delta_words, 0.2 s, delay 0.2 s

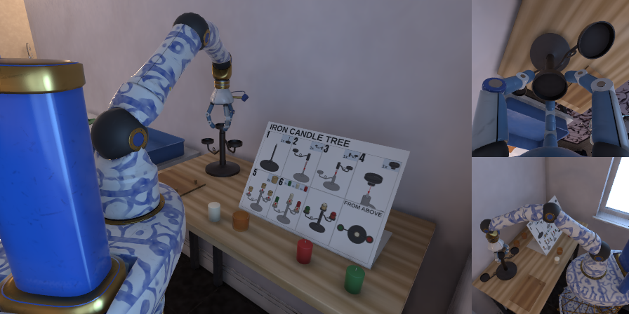R -52 314 1131, 0 100 1, -62 0 -79, 56, tips 0 -37 147, 30 17 146, -31 18 147. Base. Camera 511, 0 37 93, 100 -1 0

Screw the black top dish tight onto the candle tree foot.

R down 1 cw 30 close 19t500515496i484491494m517490494 B500500500
